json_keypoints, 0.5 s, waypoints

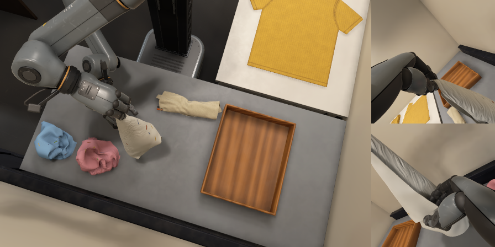R 580 102 241, 17 95 -26, 98 -17 -1, 31, tips 17 23 124, 26 71 125, 6 71 125, -15 71 121. L 606 134 475, -8 32 -94, -15 -94 -31, 0, tips 17 -46 123, 24 -55 126, 6 -45 123, -13 -47 121. Base. Camera 721 349 1165, -19 -6 -98, -30 95 0
{"right": {"points": [560.1, -12.1, 272.6, 554.7, 106.5, 241.4, 605.2, 97.6, 241.1], "thumb": [17.0, 23.0, 123.9], "index": [25.7, 70.8, 124.6], "middle": [5.6, 70.6, 124.7], "ring": [-14.7, 71.1, 121.1]}, "left": {"points": [616.4, 95.6, 588.3, 604.9, 124.5, 472.0, 607.9, 143.4, 478.1], "thumb": [17.2, -45.9, 123.4], "index": [24.2, -55.0, 125.8], "middle": [5.6, -45.3, 123.5], "ring": [-12.6, -47.4, 121.0]}, "base": [0.0, 0.0, 0.000]}

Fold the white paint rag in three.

{"right": {"points": [562.0, -5.7, 270.7, 556.5, 112.9, 239.6, 607.1, 104.0, 239.2], "thumb": [16.9, 22.2, 124.2], "index": [25.7, 70.2, 124.7], "middle": [5.6, 70.8, 124.7], "ring": [-15.2, 71.0, 121.2]}, "left": {"points": [616.4, 95.7, 588.4, 604.9, 124.6, 472.1, 607.9, 143.6, 478.3], "thumb": [20.6, -72.1, 111.0], "index": [23.0, -35.9, 117.6], "middle": [5.6, -39.5, 120.1], "ring": [-13.0, -47.3, 121.0]}, "base": [0.2, 0.0, 0.000]}
